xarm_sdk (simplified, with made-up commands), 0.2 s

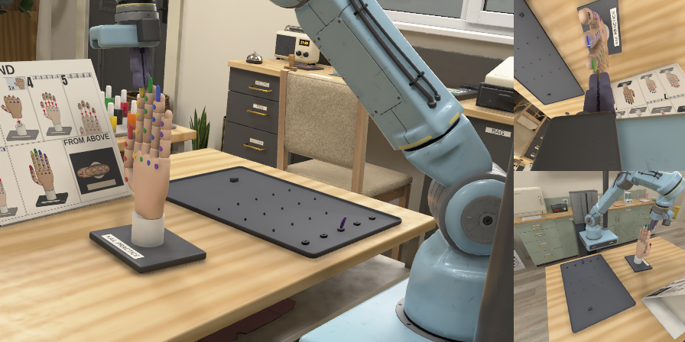R 588 145 286, -20 1 -98, 18 98 -3, 1. Base. Camera -269 901 466, 60 -75 -27, -76 -64 10
arm.set_servo_cartesian([588.0, 145.0, 286.1, -178.1, -11.7, 169.1])
arm.set_gripper_position(14)
base.move(0.0, 0.0, 0.0)

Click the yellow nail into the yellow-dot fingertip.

arm.set_servo_cartesian([589.0, 144.4, 279.2, -178.0, -11.8, 170.0])
arm.set_gripper_position(0)
base.move(0.0, -0.1, 0.0)
